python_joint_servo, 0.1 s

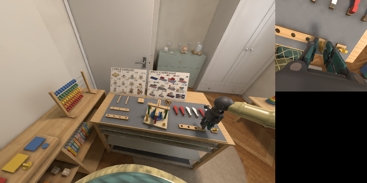R joints 103 65 65 115 89 76 -138, 650 -356 77, 0 0 -100, 12 -99 0, 26. Torso joints 589. Base. Camera 133 24 700, 76 22 -61, 28 -96 0
arm.servo_j([1.800, 1.140, 1.130, 2.006, 1.561, 1.319, -2.412])
arm.gripper.move(0.026)
torso.move(0.589)
base.move(0.000, 0.000, 0.000)

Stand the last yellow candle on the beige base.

arm.servo_j([1.800, 1.140, 1.130, 2.005, 1.562, 1.318, -2.414])
arm.gripper.move(0.008)
